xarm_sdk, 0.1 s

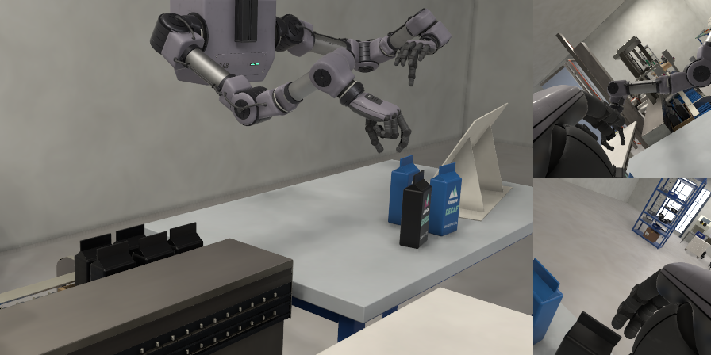R 745 -101 1032, 14 22 -97, 90 38 21, 32, tips 15 23 124, 23 71 125, 5 70 125, -11 40 66, -27 38 60. L 453 332 1155, 15 -55 -82, -21 80 -57, 96, tips 15 12 123, 26 -106 124, 5 -106 125, -16 -106 122, -40 -102 103. Base. Camera 1751 -1412 1354, -71 66 -24, 67 74 3
right.set_servo_cartesian([744.7, -100.8, 1031.7, 167.6, -8.1, 114.9])
right.set_gripper_position(287)
right.move_thumb(15.1, 23.1, 124.0)
right.move_index(22.6, 70.8, 125.1)
right.move_middle(5.0, 70.4, 125.2)
right.move_ring(-11.3, 40.3, 66.0)
right.move_little(-27.1, 37.9, 59.5)
left.set_servo_cartesian([452.8, 332.4, 1154.5, -145.3, 0.3, -165.2])
left.set_gripper_position(850)
left.move_thumb(15.4, 12.4, 123.0)
left.move_index(25.9, -105.5, 124.4)
left.move_middle(5.0, -106.5, 125.0)
left.move_ring(-16.1, -106.3, 121.9)
left.move_little(-39.7, -102.0, 103.2)
base.move(0.0, 0.0, 0.0)

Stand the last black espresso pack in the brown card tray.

right.set_servo_cartesian([743.3, -102.0, 1031.0, 167.7, -8.0, 114.9])
right.move_thumb(15.1, 23.0, 124.1)
right.move_index(23.0, 70.8, 125.1)
right.move_ring(-11.3, 40.3, 66.1)
right.move_little(-27.4, 37.8, 59.6)
left.set_servo_cartesian([451.3, 331.6, 1153.6, -145.4, 0.3, -165.2])
left.move_thumb(15.5, 12.4, 123.1)
left.move_index(26.2, -105.1, 124.8)
left.move_middle(5.0, -105.8, 125.2)
left.move_ring(-16.3, -106.8, 121.8)
left.move_little(-39.8, -102.0, 103.3)
base.move(28.1, 27.7, -1.6)
